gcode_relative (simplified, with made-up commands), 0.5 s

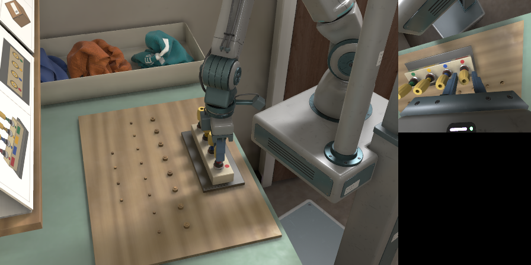R 123 366 109, -1 0 -100, -86 51 1, 33. Base. Camera -543 916 867, 63 -46 -63, -59 -81 0

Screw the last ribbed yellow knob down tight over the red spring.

G91 G1 X0.2 Y0.1 Z0.5 A-0.1 B-0.1 C-10.2 S18.2
